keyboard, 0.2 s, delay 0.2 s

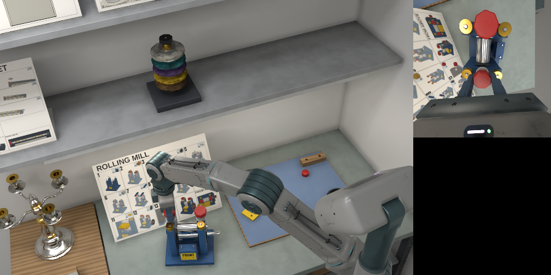R -202 1217 955, 0 100 0, 16 0 -99, 38. Base. Camera 1417, -4 68 73, 100 6 0

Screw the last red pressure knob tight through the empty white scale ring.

> z15
